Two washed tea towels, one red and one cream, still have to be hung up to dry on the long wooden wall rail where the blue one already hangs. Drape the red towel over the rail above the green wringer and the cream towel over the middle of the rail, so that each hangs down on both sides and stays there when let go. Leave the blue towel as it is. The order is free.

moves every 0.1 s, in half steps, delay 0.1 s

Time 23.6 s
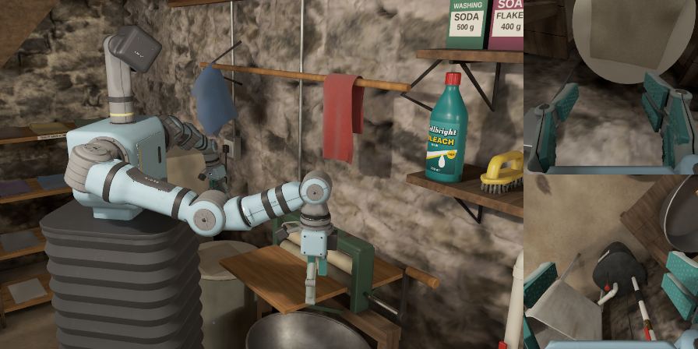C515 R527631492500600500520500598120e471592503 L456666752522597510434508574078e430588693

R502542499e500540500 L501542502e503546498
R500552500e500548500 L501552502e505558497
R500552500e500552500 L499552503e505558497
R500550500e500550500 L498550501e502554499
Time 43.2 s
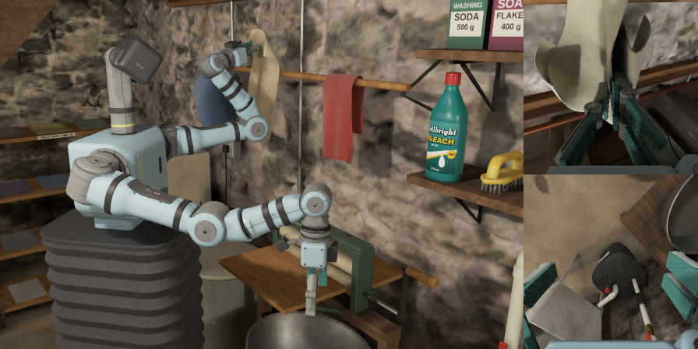C515 R527637492500600500520500598120e471598503 L492509681555479581418500557002e492571647

hold
hold
hold
hold
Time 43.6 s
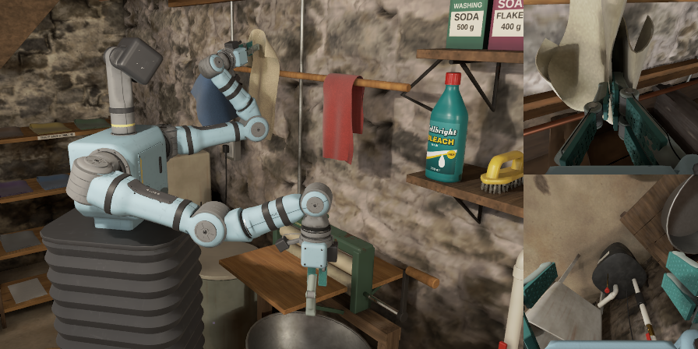C515 R527637492500600500520500598120e471598503 L492509681555479581418500557002e492571647

hold
hold
hold
L517476515490506507500
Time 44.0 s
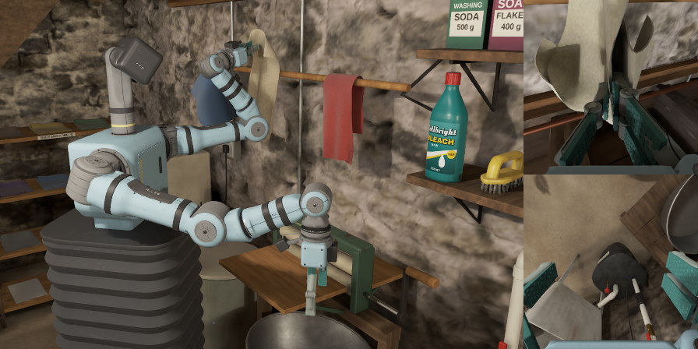C515 R527637492500600500520500598120e471598503 L492509681555479581418500557002e492571647

L534452532481512515500
L542444537476518519500
L542452529480520516500
L544458528482522517500
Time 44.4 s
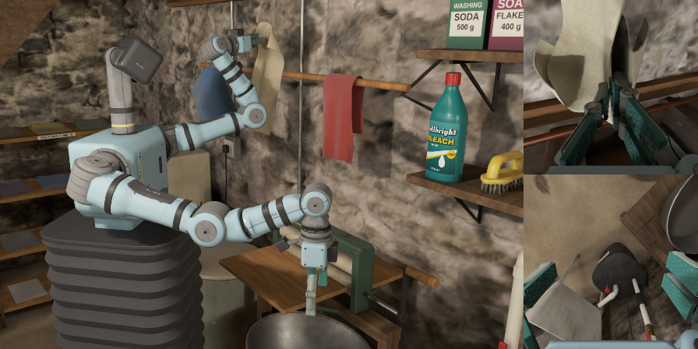C515 R527637492500600500520500598120e471598503 L498501687562494578422500562002e490558646

L546466529484524516500
L550484534486524515500
L552502537487522513500
L552516537487520513500
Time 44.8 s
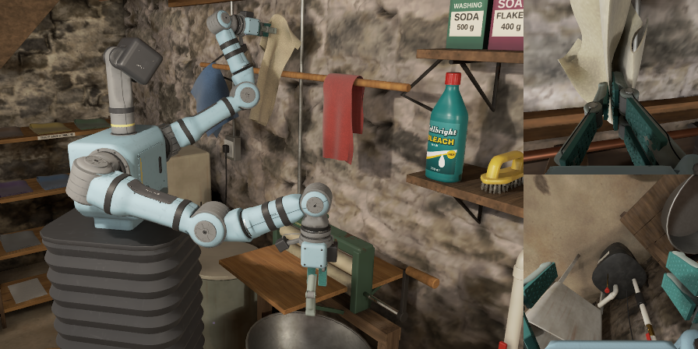C515 R527637492500600500520500598120e471598503 L508495693573513568432499573002e484545647

L547526533487518513500
L537538526489512512500
L527544518491508511500
L522546514491506511500
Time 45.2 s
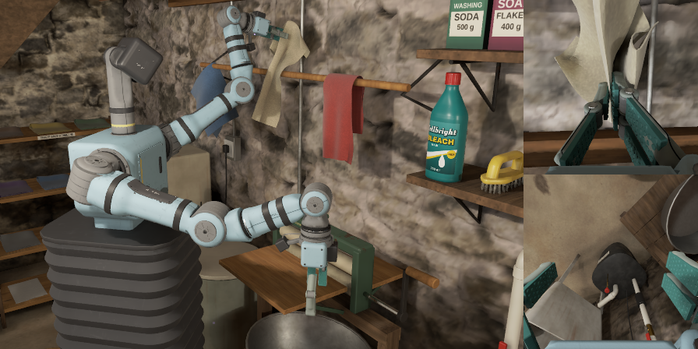C515 R527637492500600500520500598120e471598503 L518500700578526557441500581002e481543653

L520548511490506514500
L515550511490504514500
L512546511492502513500
L507530507494502509500
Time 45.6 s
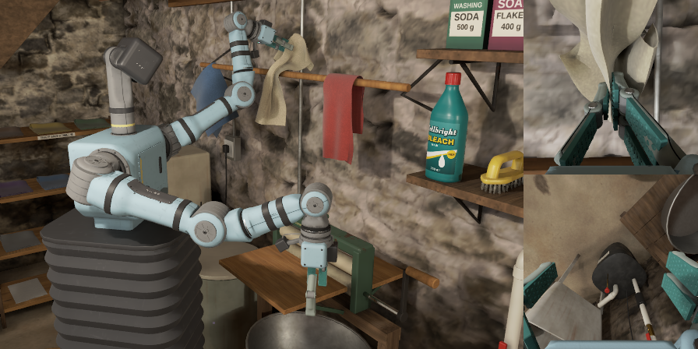C515 R527637492500600500520500598120e471598503 L523510703577536552444500583002e481547657

L504512502
hold
hold
hold
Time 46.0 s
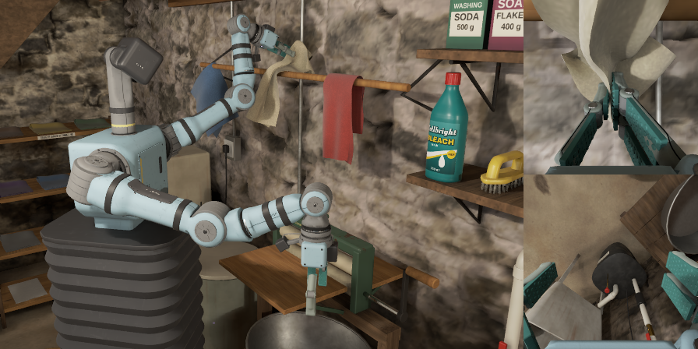C515 R527637492500600500520500598120e471598503 L524514704576541550445500583002e481548658

hold
hold
hold
hold
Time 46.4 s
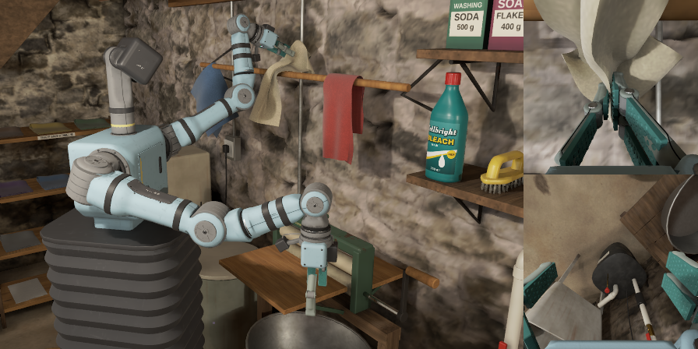C515 R527637492500600500520500598120e471598503 L524514704576541551445500583002e481548658

hold
hold
hold
hold
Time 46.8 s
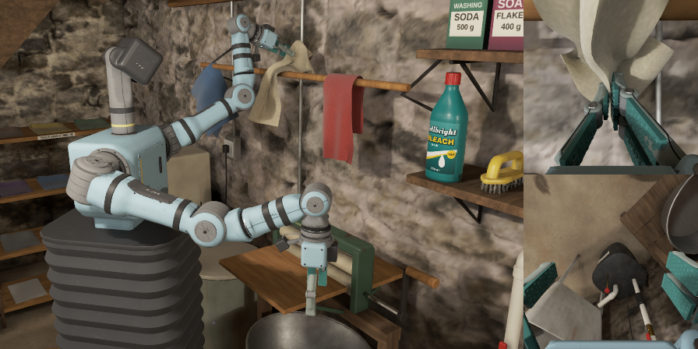C515 R527637492500600500520500598120e471598503 L524514704576541551445500583002e481548658

hold
hold
hold
hold
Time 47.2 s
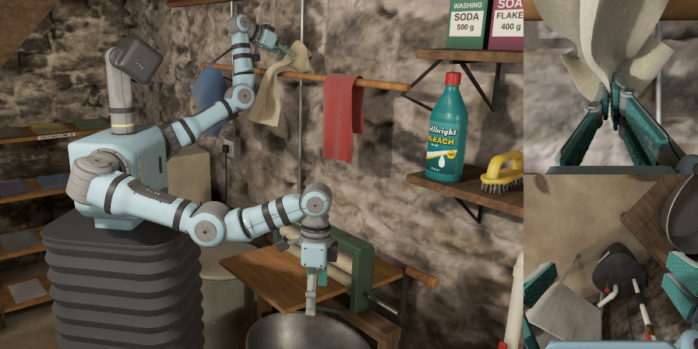C515 R527637492500600500520500598120e471598503 L524514704576541551445500583002e481548658

hold
hold
hold
hold
